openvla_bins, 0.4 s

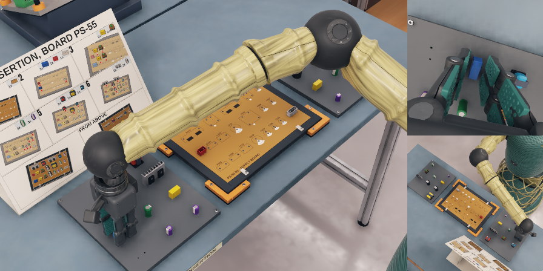R -175 194 1282, 0 69 72, -70 -52 49, 25. Camera 1102, 0 -69 -72

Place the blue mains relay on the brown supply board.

128 129 129 130 128 128 1
